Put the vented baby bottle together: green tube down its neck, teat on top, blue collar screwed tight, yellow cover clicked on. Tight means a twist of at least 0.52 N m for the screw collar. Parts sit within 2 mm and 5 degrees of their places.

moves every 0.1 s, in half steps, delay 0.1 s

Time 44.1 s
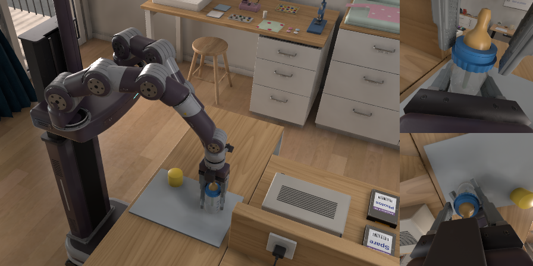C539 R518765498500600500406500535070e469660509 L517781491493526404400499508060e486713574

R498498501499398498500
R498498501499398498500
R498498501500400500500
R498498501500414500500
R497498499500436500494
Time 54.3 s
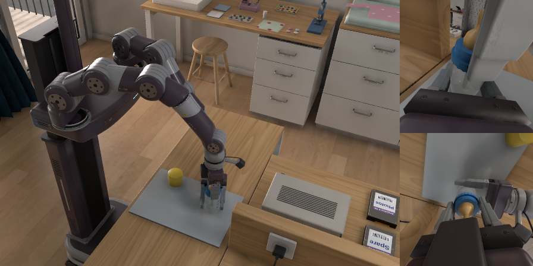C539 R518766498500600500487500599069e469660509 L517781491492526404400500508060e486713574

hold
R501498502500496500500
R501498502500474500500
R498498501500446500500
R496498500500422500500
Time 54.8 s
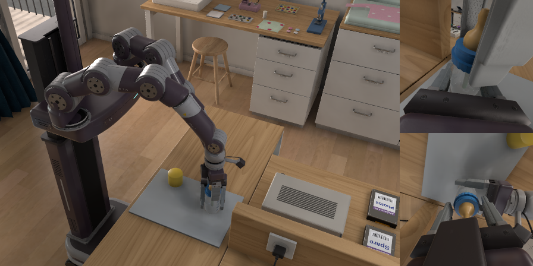C539 R518766498500600500479500598069e469661509 L517781491493526404400499507060e486713574

R496498502500404500500
R498498501500398500500
R498498501500396500500
R498498501500396500500
R498498501500396500500
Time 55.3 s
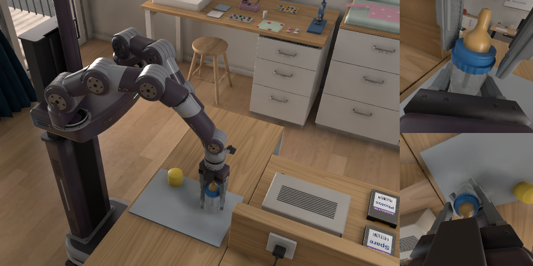C539 R518766498500600500411500545069e469661509 L517781491493526404400499507060e486713574

R498498501500398500500
R498498501500400500500
R498498501500414500500
R498498501499434498500
R498498501499464498500
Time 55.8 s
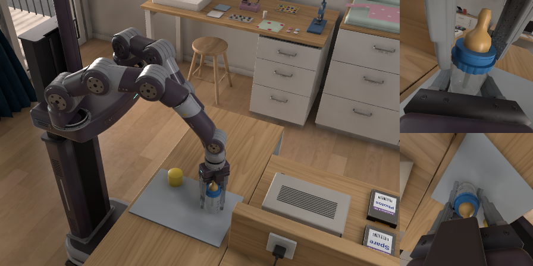C539 R518766498499600500411500453069e469661509 L517781491493526404400499508060e486713574

hold
hold
R497500499500500500494
hold
R498498501
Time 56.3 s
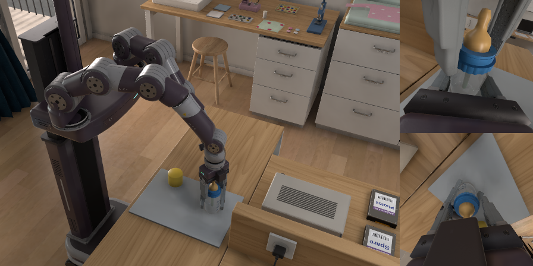C539 R518766498500600500420500440063e469661509 L517781491493526404400499508060e486713574

hold
R498498501500502500460
R496498502500502500460
R496498502500500500490
R498498501500500500490
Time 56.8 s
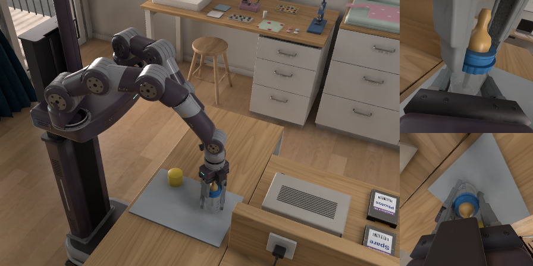C539 R518766498500600500420500440056e469660509 L517781491492526404400500508060e486713574

R498498501500500500490
R498502501
R498504501500502500500
R498504501500512500500
R498504501500522500500
R498504501500528500500
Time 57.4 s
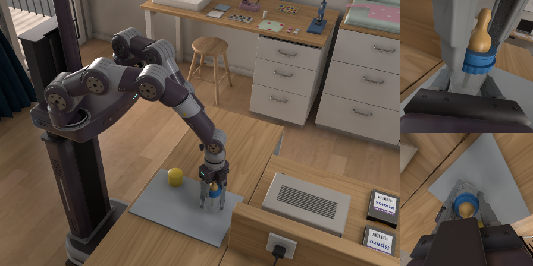C539 R518766498500600500419500442056e469661509 L517781491492526404400499509060e486713574

R498504501500528500500
R498504501500520500500
hold
hold
R498504501502508499510
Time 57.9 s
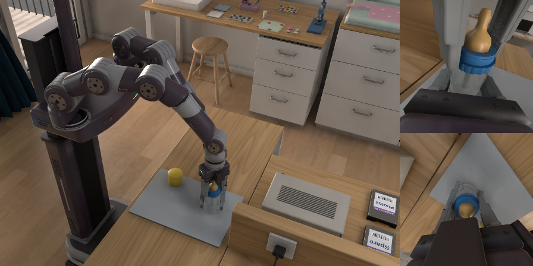C539 R518766498500600499412499453055e469661509 L517781491490526404401499511060e487714574

R498504501502508499508
hold
hold
R498498501500504500508
R498498501500502500500
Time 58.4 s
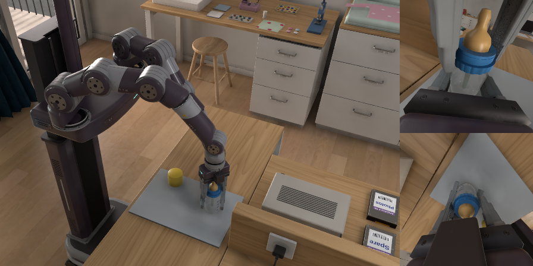C539 R518767498500600500410500456064e469661509 L518781491493526404400500507060e486713574

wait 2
R498496501
R498484501
R496466502
R495436503
R492412506
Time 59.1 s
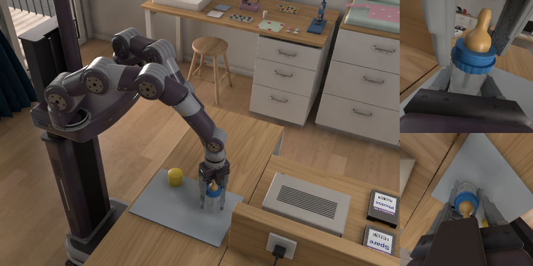C539 R518763498500600500410500457071e468658509 L518781491493526404400499508060e486713574

R483394516500502500500
R469394528500506500503
R445436550501510502500
R425488567501514502500
R420534572501516502500
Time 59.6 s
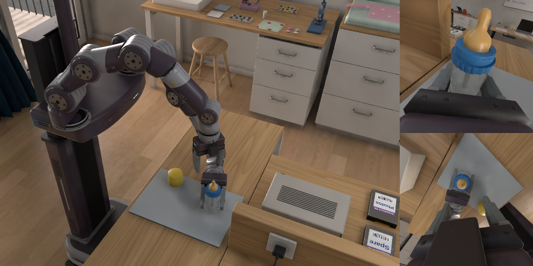C539 R511740504501600500408501460074e458637514 L517781491493526404400500508060e486713574

R425566567501514502500
R429580563501512502500e516520530 Le502502499
R431582562501512502503
R437576556500512500500
R446566547500510500500
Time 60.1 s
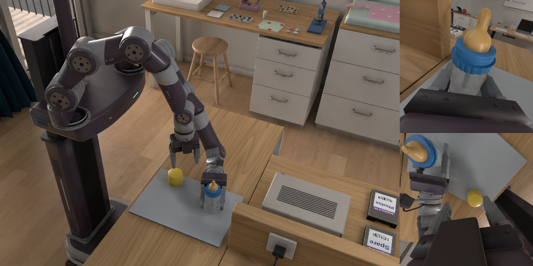C539 R491757522500600500404500473077e458638524 L517781491492526404400499508060e486713574

R463548533
R478532518502502499500
R489514508
R495502503
hold
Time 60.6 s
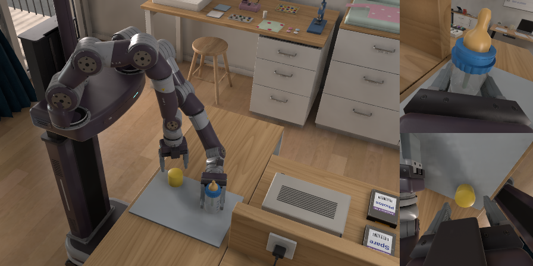C539 R482770530500600500402500478077e460646529 L517781491493526404400499508060e486713574

hold
hold
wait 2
R500500500
hold
hold
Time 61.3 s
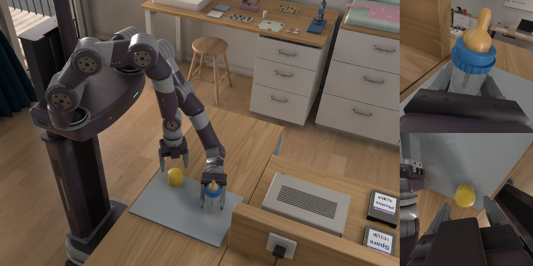C539 R482770530500600500403500478077e460646529 L517781491493526404400499508060e486713574

hold
R499506503
R500516504
R501532506
R501542506498500501496
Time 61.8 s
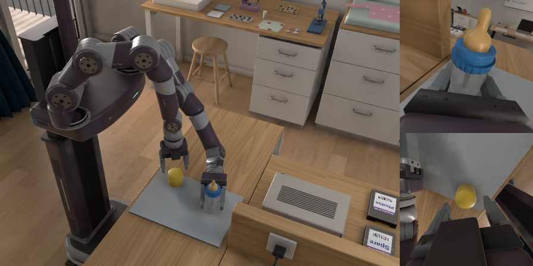C539 R483773531500600500403500478077e461648529 L517781491493526404400499507060e486713574

R499544503
R498542501
R498534501
R498520501
R496510500
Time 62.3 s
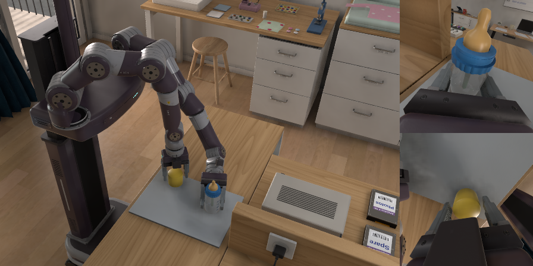C539 R483784531499600499402499478073e466658530 L517781491493526404400499507060e486713574

hold
hold
R500496500500500500492
hold
hold
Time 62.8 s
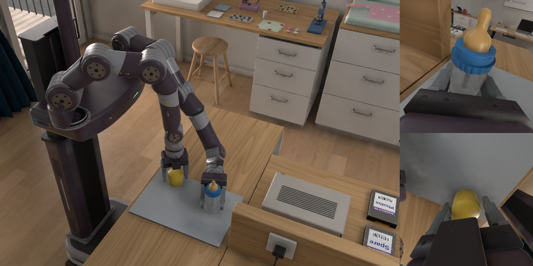C539 R483785531499600500403499478065e466660530 L517781491493526404400499508060e486713574

hold
R498500501502500499460
R498500501502500499460
R497498499500502500490
R498498501500502500490
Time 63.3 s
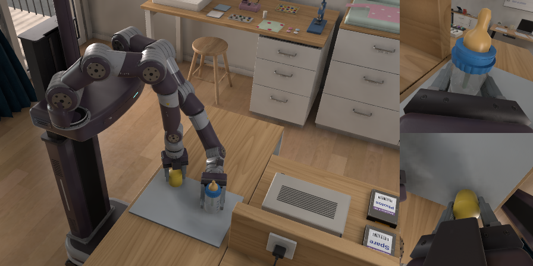C539 R483785531500600500402500478054e466660530 L517781491493526404400499508060e486713574

R498500501500500500490
R498500501500498500490
hold
hold
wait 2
R499484498
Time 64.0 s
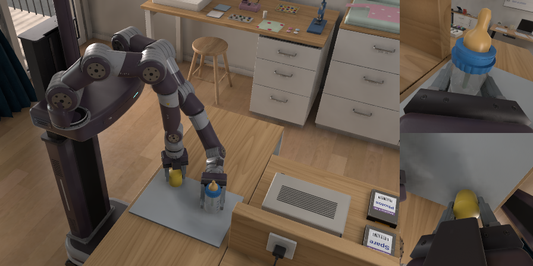C539 R483785531500600500403500478053e466660530 L517781491493526404400499507060e486713574

R503466496500496500500
R516444483500482500500
R532426467498464501500
R549416451498448501500
R563418439500436500500
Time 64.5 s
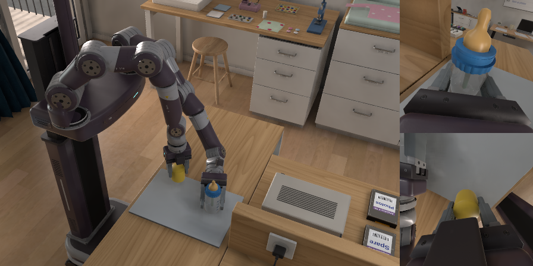C539 R487773527500600500407500464053e463650527 L517781491493526404400500508060e486713574

R571420433500428500500
R570428431498426501500
R569434434498426501500
R565442436497430499500
R563454439499434498500
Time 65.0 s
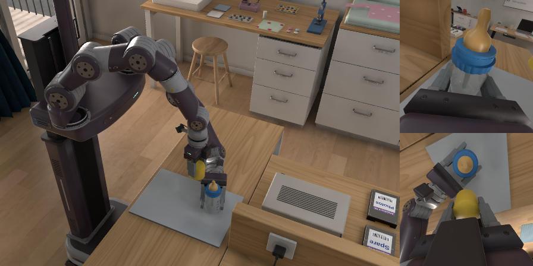C539 R506752510499600501449500414053e461642516 L517781491493526404400499507060e486713574

R555474446499442498500
R535508463499462498500
R517538484499482498500
R504544495
R498534501
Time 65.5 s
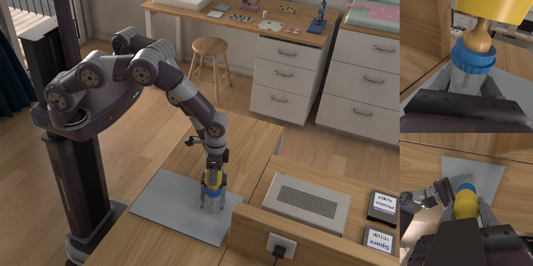C539 R518750498499600501491501400053e465649510 L517781491493526404400499507060e486713574

R496518502
hold
R498498501
hold
hold
R498504501
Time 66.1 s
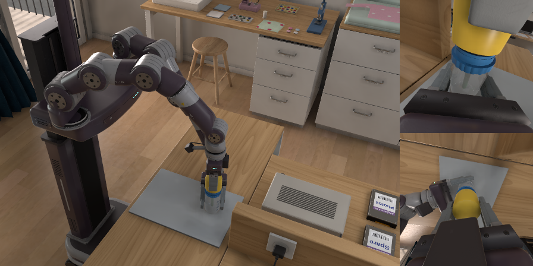C539 R518755497500600500492500400057e466652510 L517781491493526404400500507060e486713574

R498508501
R498510501
R498510501
R498512501
R498518501
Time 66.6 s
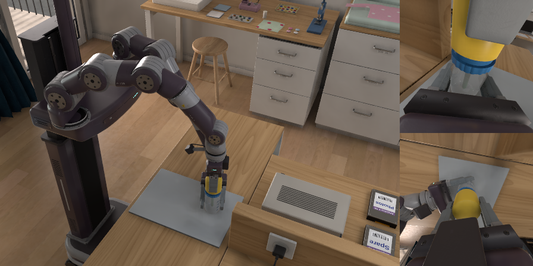C539 R518757497499600500491500400058e467654509 L517781491493526404400500507060e486713574

R497524499
R496526500
R493522499
R494512501498500501500
hold
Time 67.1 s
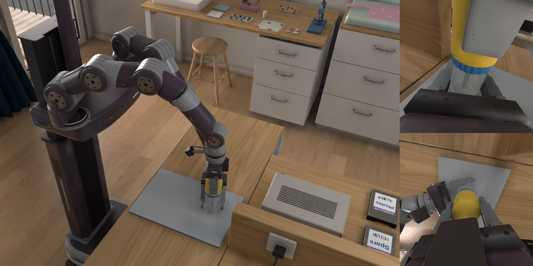C539 R519759498501600500491500400058e467656509 L518781491493526404400499507060e486713574

hold
R496506500
R496500500
R496494500
R496490500
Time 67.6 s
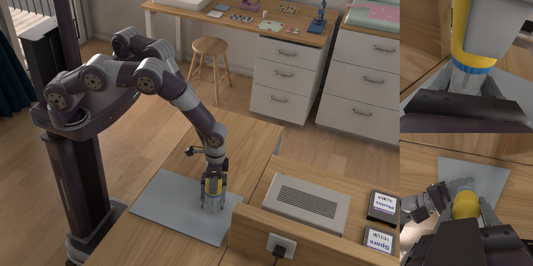C539 R518759497501600500492500400058e467655509 L518781491493526404400499507060e486713574

R496488500
R496490502
hold
hold
R498492501501500502510
R496492502501500502504
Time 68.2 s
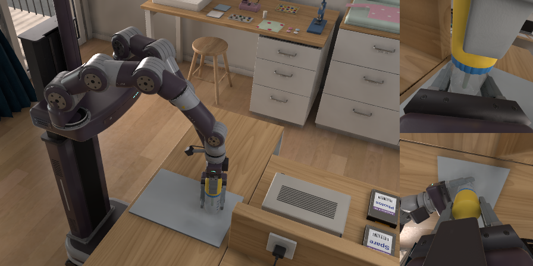C539 R518759497500600500491500400058e467655509 L517781491493526404400500507060e486712574

hold
R496498502
R498500501500498500508 L498498501500500500510
L498498501500500500508
R498500501500500500500
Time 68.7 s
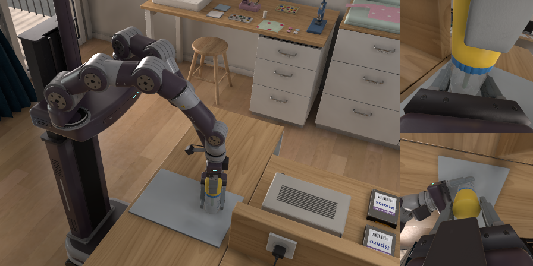C539 R518758497500600500492500400070e467654509 L517781491493526404400500508070e486713574

hold
R498496501 L498498501500500500510
R498486501
R498474501500500500504 L497496504
R498456501 L499492514
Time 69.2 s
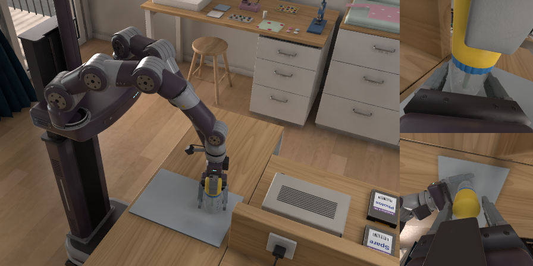C539 R518757497500600500492500400070e467654510 L517781491493526404400499508078e486713574

R496436502500500500506 L500484530
R496428502 L501468554
R496432502 L505454572
R499448503 L505442572
R501468502 L505436565
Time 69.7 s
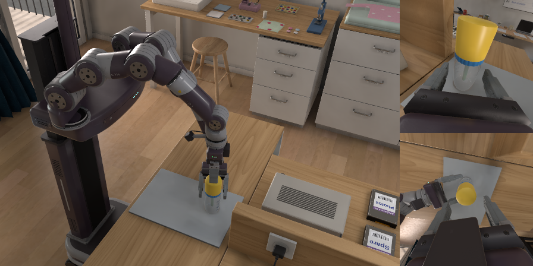C539 R518741497500600500492500400077e462643511 L518775502493526404400500507078e489703579

R500484500 L503450548
R497496499 L501468527
L499484512
hold
hold
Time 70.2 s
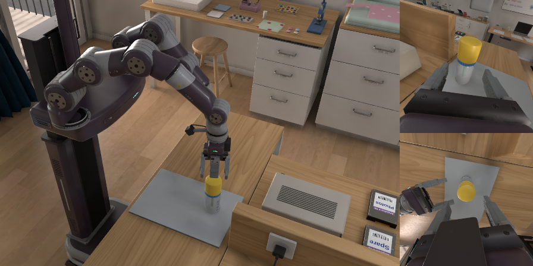C539 R518737498500600500492500400077e461641511 L519764513493526404400499507078e490690585

hold
hold
R496498502
hold
hold
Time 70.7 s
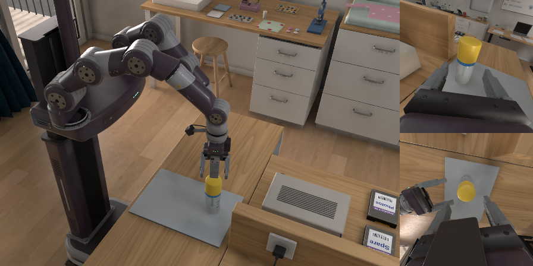C539 R518737498499600500492500400077e461641511 L519764513493526404400499508078e490690585

hold
hold
hold
hold
hold
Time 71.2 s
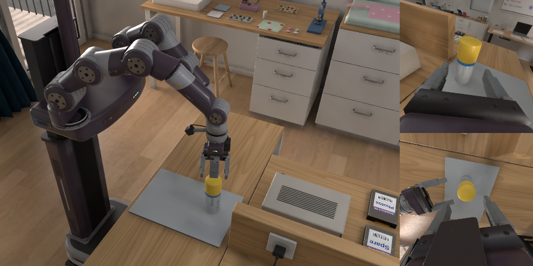C539 R518737498499600500492500400077e461641511 L519764513493526404400499508078e490690585

done
